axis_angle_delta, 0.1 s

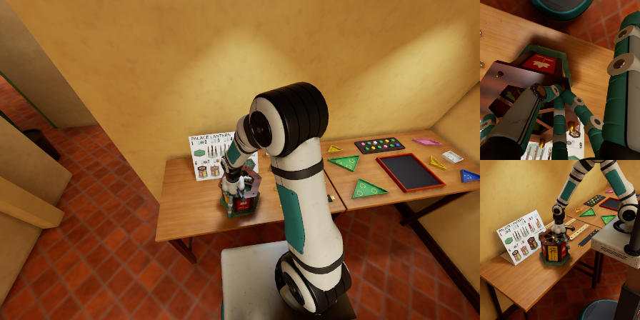R 448 150 1044, 1 0 -100, 57 82 0, 3, tips 0 -9 147, 108 -35 133, 7 7 147, -6 7 149, -111 -36 130. Base. Camera 17 178 1816, 64 -8 -76, -13 -99 0

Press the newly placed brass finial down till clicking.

position: -0.3 -0.1 -0.9; rotation: -0.38 0.93 0.02 0.4; gripper: 0.0; thumb: 0.0 0.7 -0.4; index: 0.1 0.0 -0.1; middle: -0.5 -0.4 -0.4; ring: 0.4 -0.5 -0.5; little: 0.4 0.2 0.4
base: 0.0 0.0 0.0
